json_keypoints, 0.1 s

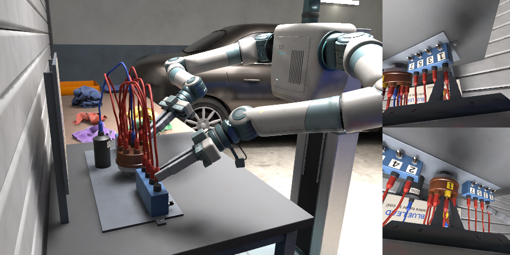R 702 -3 149, 79 28 -54, -34 94 0, 14. L 744 264 121, 78 -29 -55, 34 94 -1, 14. Base. Camera 964 982 471, -38 -88 -28, -92 39 2
{"right": {"points": [607.1, -37.4, 212.9, 708.2, -19.3, 148.6, 696.7, 12.7, 148.5]}, "left": {"points": [649.3, 299.0, 187.1, 749.4, 280.0, 121.4, 737.7, 248.1, 121.6]}, "base": [0.0, 0.0, 0.000]}

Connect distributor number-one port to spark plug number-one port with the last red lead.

{"right": {"points": [607.4, -37.3, 203.7, 706.2, -12.6, 139.5, 699.4, 6.3, 139.4]}, "left": {"points": [649.7, 299.3, 178.8, 747.4, 273.8, 113.1, 740.4, 254.8, 113.2]}, "base": [0.0, 0.1, 0.000]}
